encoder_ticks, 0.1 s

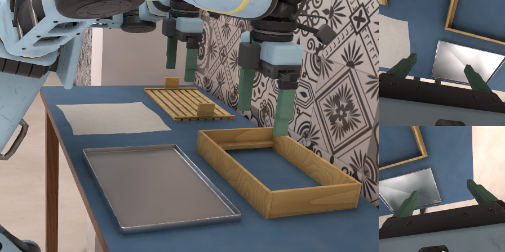R joints 19 115 19 110 115 -86 27, 420 -438 224, 2 1 -100, -1 -100 -1, 110. L joints 118 2 -67 94 89 -113 91, 429 -47 204, 0 0 -100, 0 -100 0, 110. Torso joints 363. Base. Camera 16 -1105 453, 37 87 -32, 93 -36 9
2266,3353,2260,3302,3355,1068,2353,110,3390,2071,1287,3118,3063,762,3088,110,363,0,0,2048

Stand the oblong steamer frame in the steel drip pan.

2296,3280,2244,3312,3299,1044,2356,110,3389,2071,1285,3118,3062,762,3088,110,363,0,0,2048
